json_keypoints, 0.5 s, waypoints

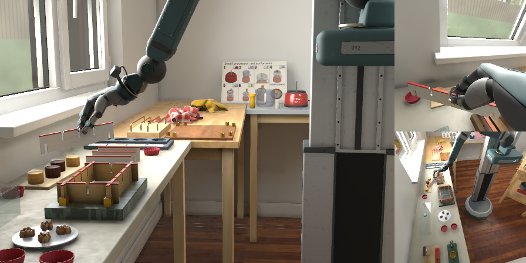R 88 -696 152, 43 -38 -82, -59 -81 7, 0, tips 15 40 124, 22 53 126, 5 54 125. Base. Camera 1354 -138 356, -97 -20 -16, -20 98 -1
{"arm": {"points": [36.0, -650.5, 250.0, 93.8, -688.3, 151.3, 82.0, -704.4, 152.6], "thumb": [15.4, 39.8, 124.4], "index": [21.6, 53.2, 125.5], "middle": [4.7, 54.3, 125.4]}, "base": [0.0, 0.0, 0.000]}

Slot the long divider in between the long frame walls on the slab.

{"arm": {"points": [36.1, -650.7, 249.8, 94.3, -688.3, 151.4, 82.6, -704.5, 152.7], "thumb": [17.9, 55.8, 118.4], "index": [20.2, 42.0, 121.5], "middle": [4.1, 49.2, 123.2]}, "base": [-150.7, -23.0, 0.308]}
